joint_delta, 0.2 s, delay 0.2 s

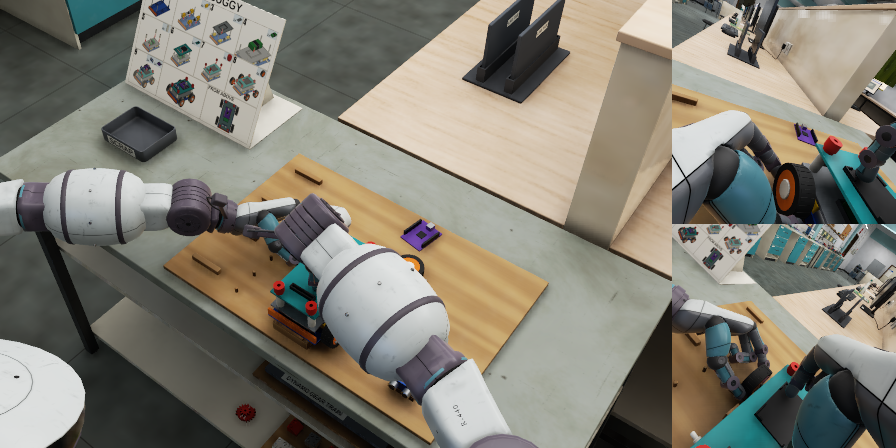R joints 139 36 -88 109 67 -72 57, 788 6 887, 3 1 -100, 94 34 3, 45, tips 21 14 153, 20 104 154, 9 54 91. L joints 119 56 -87 104 83 -20 71, 849 86 806, 1 -86 -51, -100 -2 2, 30, tips 22 -23 153, 22 -92 154, 9 -56 79. Torso joints 198. Base. Camera 111 -545 1905, 54 42 -72, 61 -79 0

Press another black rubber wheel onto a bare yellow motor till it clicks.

R494496494490512497490501t500499500i501500500m500500500 L499493501497489498512485t503468492i504530492m500500500 B500500500
